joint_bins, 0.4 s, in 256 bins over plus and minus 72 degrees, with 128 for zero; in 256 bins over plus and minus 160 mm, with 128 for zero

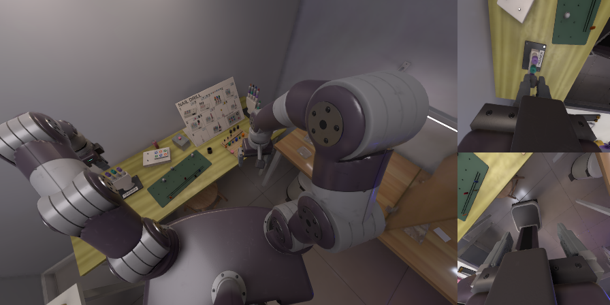R joints -9 -5 23 125 0 37 9, 317 -149 1115, 0 0 -100, 0 -100 0, 94. L joints 39 39 19 74 0 48 -98, 432 487 1031, -1 0 -100, -86 -51 1, 17. Torso joints 814. Base. Camera 11 -8 1676, 54 -8 -84, -14 -99 0

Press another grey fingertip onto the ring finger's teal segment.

128 128 128 128 128 128 128 255 128 128 128 128 128 128 128 0 128 128 128 128
